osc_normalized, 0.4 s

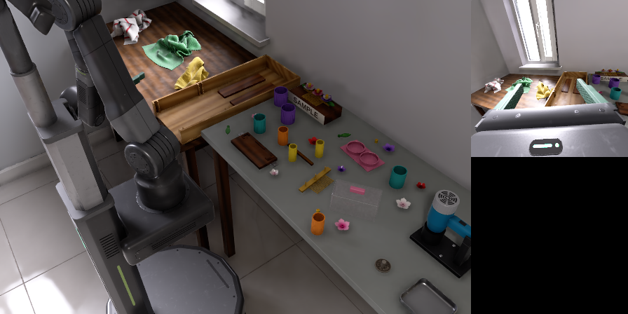R 153 347 289, 92 38 -7, 38 -92 -5, 110. Base. Camera -240 -916 1068, 39 62 -69, 82 -57 -5

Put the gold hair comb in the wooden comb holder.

[0.386, -0.208, -0.026, 0.329, 0.145, -0.285, -1.00, 0.000, 0.000, 0.000]
